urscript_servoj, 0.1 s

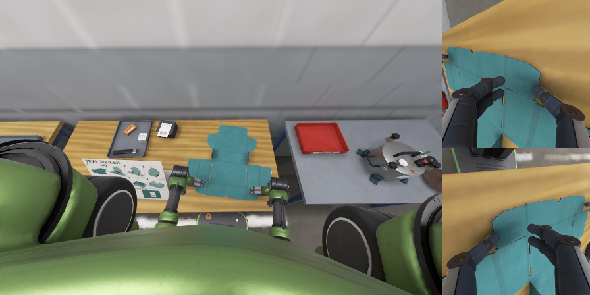R joints 5 -23 100 -8 -77 -94, 296 -181 40, 0 54 -84, 0 84 54, 46, tips 0 -36 147, 12 27 147, -12 27 147. L joints 4 -22 100 -8 -77 -93, 297 177 40, 0 -54 -84, 0 84 -54, 45, tips 0 35 147, 12 -27 147, -12 -27 147. Torso joints 796. Base. Camera 95 8 983, 46 6 -89, 12 -99 0
servoj([0.0951, -0.3958, 1.7453, -0.1342, -1.3389, -1.6329]) # right
rq_move(163) # right
set_thumb([0.000, -0.036, 0.147]) # right
set_index([0.012, 0.027, 0.147]) # right
set_middle([-0.012, 0.027, 0.147]) # right
servoj([0.0745, -0.3922, 1.7440, -0.1348, -1.3428, -1.6163]) # left
rq_move(164) # left
set_thumb([0.000, 0.035, 0.147]) # left
set_index([0.012, -0.027, 0.147]) # left
set_middle([-0.012, -0.027, 0.147]) # left
set_torso([0.796])
set_base([0.000, 0.000, 0.0000])

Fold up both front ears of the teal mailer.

servoj([0.0623, -0.4160, 1.8404, -0.1212, -1.4191, -1.6125]) # right
rq_move(191) # right
set_thumb([0.000, -0.029, 0.146]) # right
servoj([0.0408, -0.4123, 1.8391, -0.1224, -1.4231, -1.5948]) # left
rq_move(192) # left
set_thumb([0.000, 0.029, 0.146]) # left
set_base([0.000, 0.000, 0.0001])
